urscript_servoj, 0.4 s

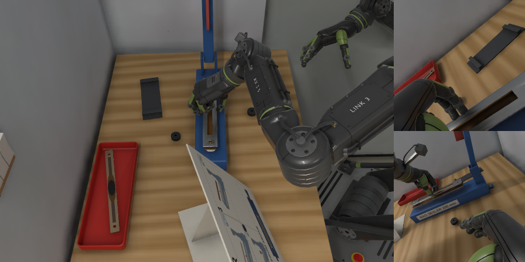R joints 2 15 -33 135 43 -68 54, 276 78 132, -34 81 -47, 94 34 -10, 96, tips 15 -12 123, 21 106 124, 4 106 125, -13 107 122, -28 104 102. L joints 43 69 -52 117 37 -85 82, 458 382 89, 0 0 -100, -78 -62 0, 33, tips 15 -21 124, 24 -69 125, 7 -70 125, -10 -43 56, -22 -42 51. Torso joints 433. Base. Camera 25 915 839, 42 -47 -78, -78 -63 -5
servoj([0.0269, 0.2618, -0.5791, 2.3596, 0.7524, -1.1866, 0.9362]) # right
rq_move(0) # right
set_thumb([0.015, -0.012, 0.123]) # right
set_index([0.021, 0.106, 0.124]) # right
set_middle([0.004, 0.106, 0.125]) # right
set_ring([-0.013, 0.107, 0.122]) # right
set_little([-0.028, 0.104, 0.102]) # right
servoj([0.7495, 1.2080, -0.9033, 2.0414, 0.6421, -1.4831, 1.4374]) # left
rq_move(167) # left
set_thumb([0.015, -0.021, 0.124]) # left
set_index([0.024, -0.069, 0.125]) # left
set_middle([0.007, -0.070, 0.125]) # left
set_ring([-0.010, -0.043, 0.056]) # left
set_little([-0.022, -0.042, 0.051]) # left
set_torso([0.433])
set_base([0.000, 0.000, 0.0000])

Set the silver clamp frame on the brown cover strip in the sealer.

servoj([0.7411, 1.1977, -0.9109, 2.0349, 0.6215, -1.4871, 1.4485]) # left
rq_move(206) # left
set_thumb([0.017, -0.036, 0.121]) # left
set_index([0.023, -0.062, 0.123]) # left
set_middle([0.006, -0.062, 0.122]) # left
set_little([-0.021, -0.041, 0.051]) # left
set_base([0.000, 0.000, -0.0002])
